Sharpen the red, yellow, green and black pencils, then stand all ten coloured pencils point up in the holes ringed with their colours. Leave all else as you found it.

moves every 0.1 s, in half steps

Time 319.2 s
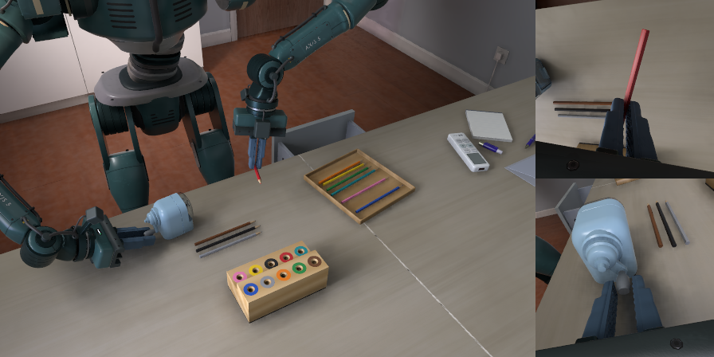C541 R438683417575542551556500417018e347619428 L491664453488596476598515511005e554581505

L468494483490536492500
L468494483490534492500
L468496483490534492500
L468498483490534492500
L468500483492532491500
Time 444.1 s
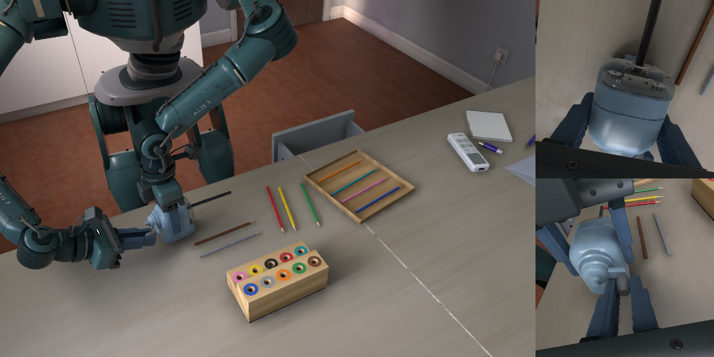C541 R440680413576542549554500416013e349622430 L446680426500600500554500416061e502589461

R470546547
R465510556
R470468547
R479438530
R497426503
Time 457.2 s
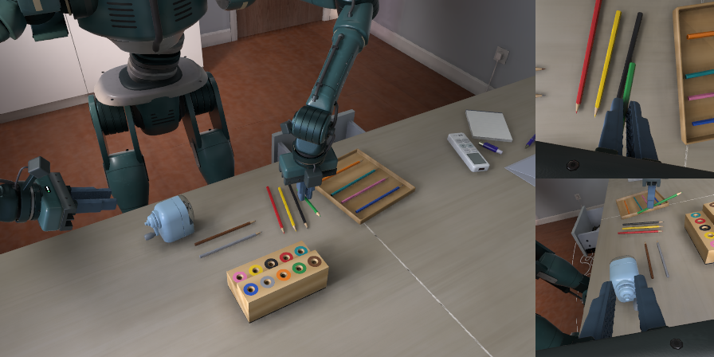C541 R428647408576542550555500416022e333606431 L519672437500599515596497526006e545582490

L491470440465496488500
L490470441465498488500
L491470440466498490500
L492472437466498490500
L490472439466498490500
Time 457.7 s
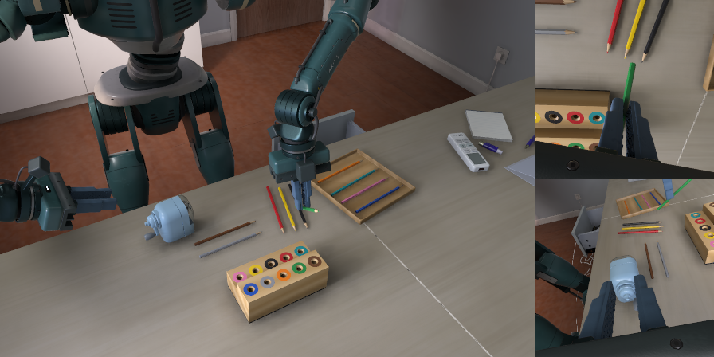C541 R428647408576542550555500416022e333606431 L517664420510598482595496530006e544577488

L491472440465498491500
L493472439465498491500e491490490
L493474436465498491500
L496476436466498490500
L497480440468498491500
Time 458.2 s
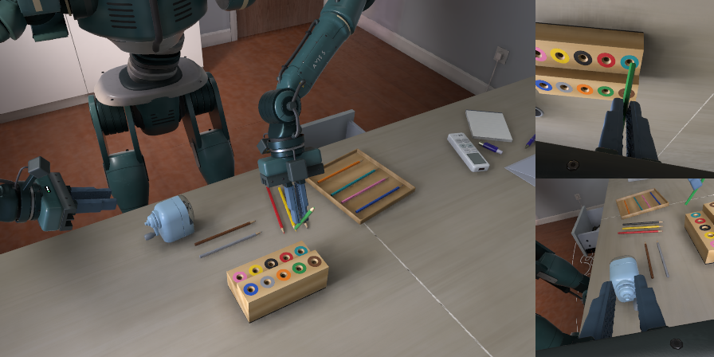C541 R428647408576542550555500416022e333606431 L515657402519586452594498534006e541576485

L502488452473498495500
L503494465480498496500
L502498479489500497500
L500500494496500498500
hold
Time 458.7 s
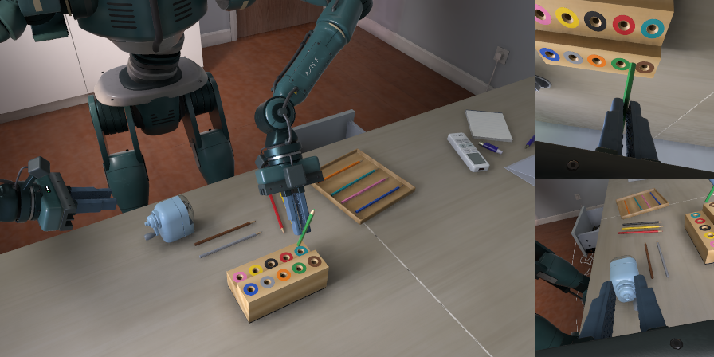C541 R428647408576542550555500416022e333606431 L515655394523576440594500535006e540579483

L501500501
L501500499499500499500
L499500496492500497500e499500499
L496500490483500494500
L495502486475500490500
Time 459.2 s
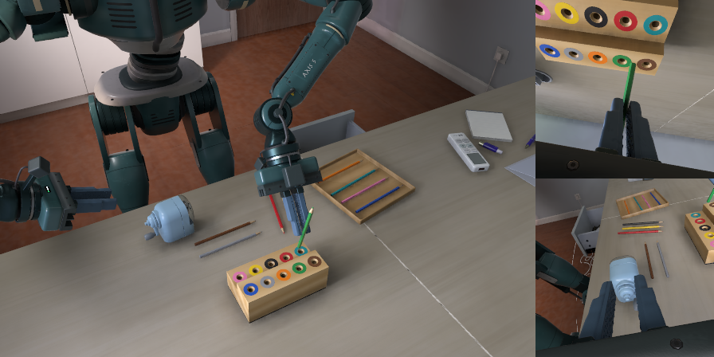C541 R428647408576542550555500416022e333606431 L515655393525572435593500535006e540580483

L496508484471500489500
L495512486471500489500
L494514487472500490500
L495516491480500493500
L497518494492500497500e490516492
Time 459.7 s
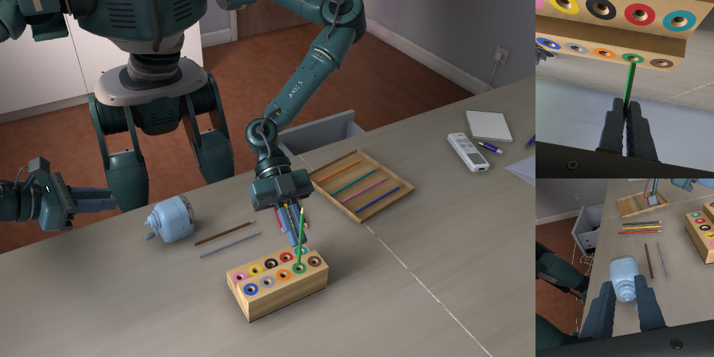C541 R428647408576542550555500416022e333606431 L514658389531551420593500536006e539592483

L499518496
L500518497499502499500
L501524501
L500532503
L500534500
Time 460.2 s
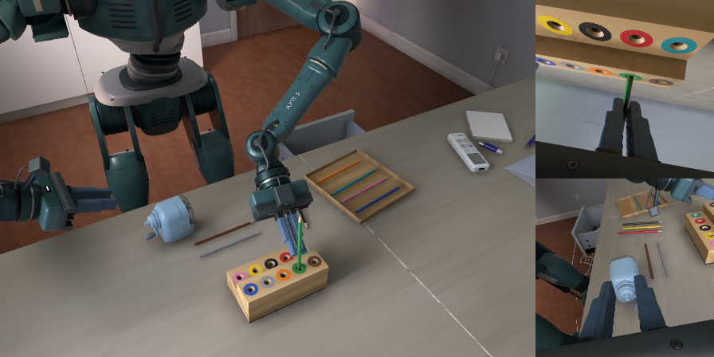C541 R428647408576542550555500416022e333606431 L514664389531550419593500536006e537596482

L500532500
L500520500
hold
hold
L500500500500500500510
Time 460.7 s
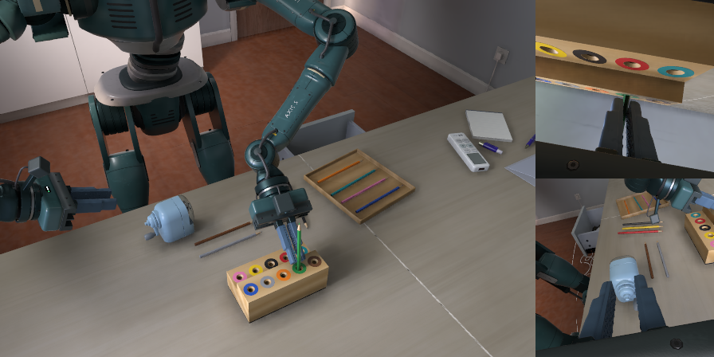C541 R428647408576542550555500416022e333606431 L514669389531550419593500536006e536599482

hold
hold
hold
L498498504
L492490518e507490505
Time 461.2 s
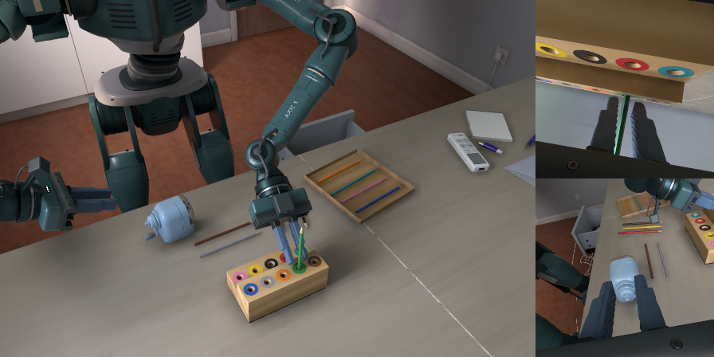C541 R428647408576542550555500416022e333606431 L514669389531550419593500536016e536599482

L487482531501498501500e514482509
L487488531502496511500e515484511
L488496525503492524500e518494516
L485500522506490533500e518500519
L485500522505488536500e516498518
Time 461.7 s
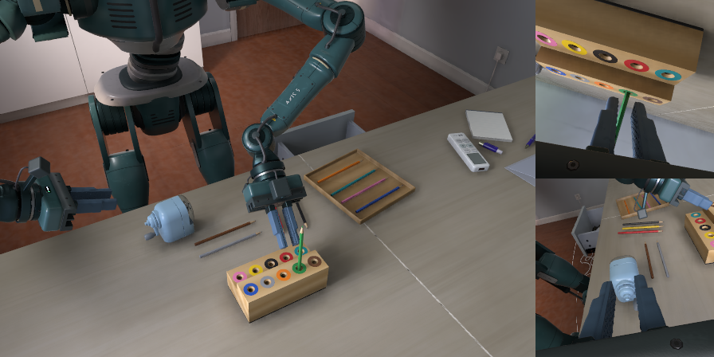C541 R428647408576542550555500416022e333606431 L510666397527556422590514541016e540596486

L482498522505486536500
L483498520507486534500
L483500520507486534500
L481500520507486534500
L481500520508484533500
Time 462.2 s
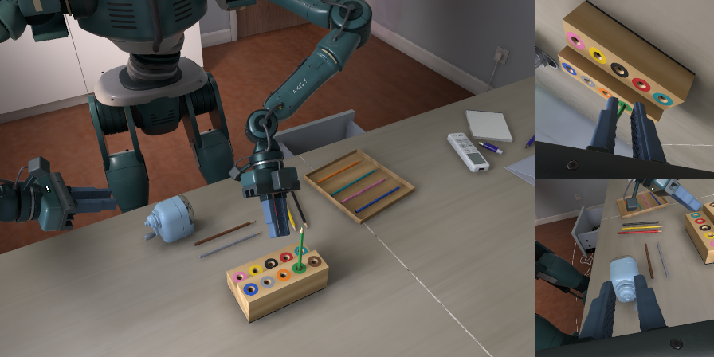C541 R428647408576542550555500416022e333606431 L505666403516568429575539554016e544596490

L482498519508484533500
L481498518508484533500e507494507
L479500519510484532500
L478500517511482530500
L478498517511482530500
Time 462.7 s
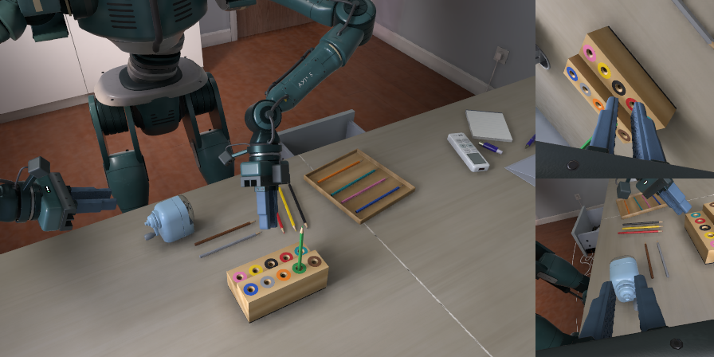C541 R428647408576542550555500416022e333606431 L499665408504578437550553568016e546596493

L478498517511482530500
L478500517511482530500
L478500517513480529500
L478498517516480529500
L477500516516480529500
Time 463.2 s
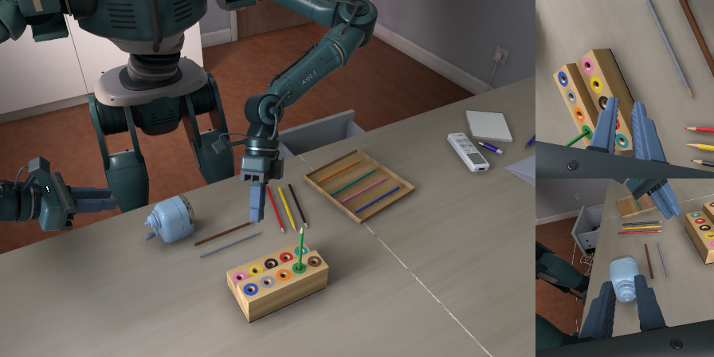C541 R428647408576542550555500416022e333606431 L493665413491584447521554582016e547598495

L477500516514480528500
L477500516516480526500e500498500
L477500516516480526500
L475500514516480526500
L475502514519480526500
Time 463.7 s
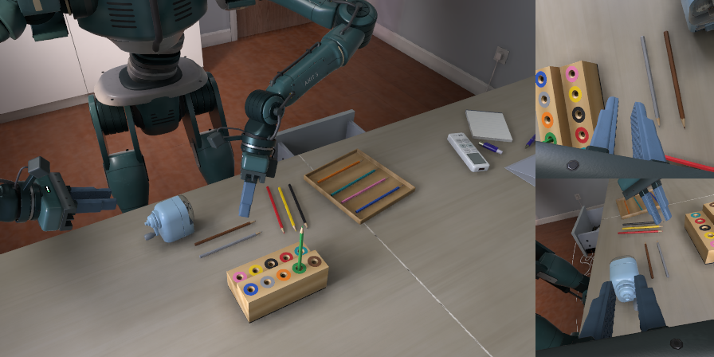C541 R428647408576542550555500416022e333606431 L487665417478588457491542590016e547599496

L477500513520480525500
L475502514519480524500
L474504513519480524500
L474506513522480524500
L475508512523480522500
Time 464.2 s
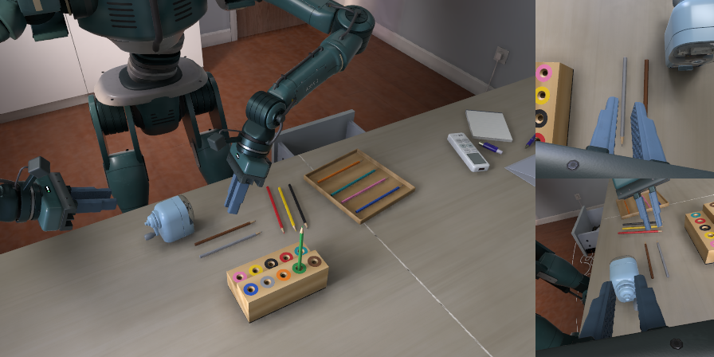C541 R428647408576542550555500416022e333606431 L479666421464588469465519592016e546602495

L478510509520480519500
L481514506518482516500
L487516504514488512500
L493510501
L499504501501498501500e501496499
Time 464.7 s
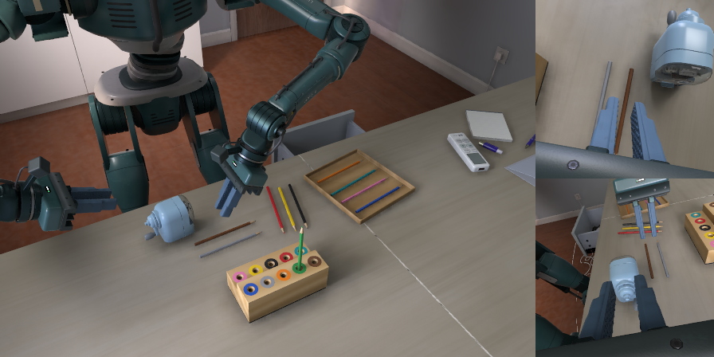C541 R428647408576542550555500416022e333606431 L475669423456587476452500588016e544606494

L500500500
hold
L500504497
L499524482
L497546467
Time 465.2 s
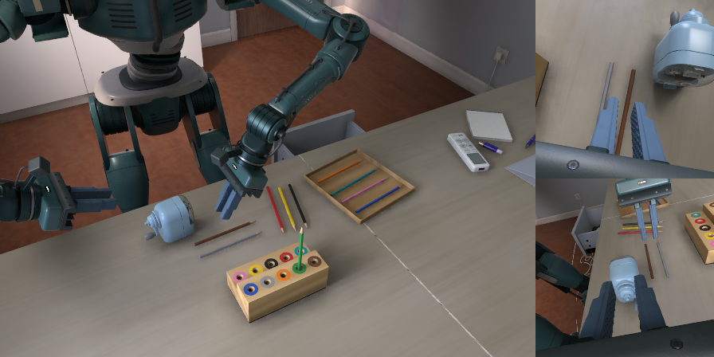C541 R428646408576542550555500416022e333606431 L475671421456587476452500588016e543607493

L496560463
L499564466
L500552479499498499500
L499534493
L500524500
